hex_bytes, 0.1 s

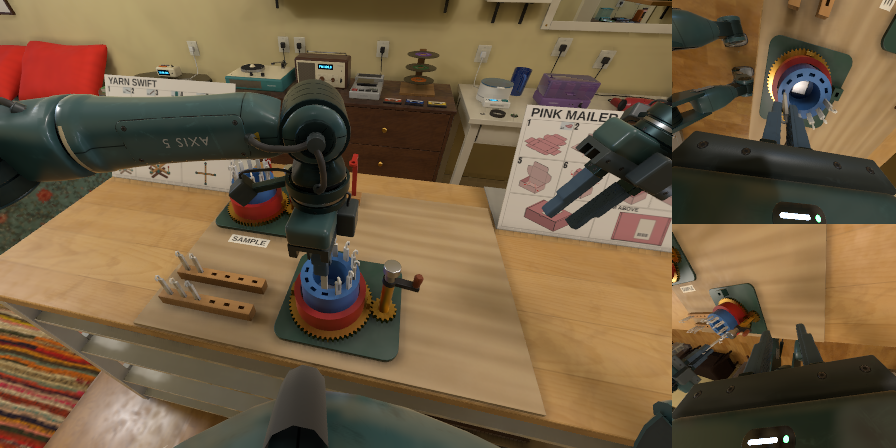R 330 265 308, -39 92 2, 91 38 -15, 34. L -19 318 260, 0 100 2, 20 -2 98, 9. Base. Head -6 43. Camera 510, 0 68 73, 100 0 0

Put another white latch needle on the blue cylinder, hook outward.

800800800800800800B0B7FF7FF820800800800FF8800800800800800
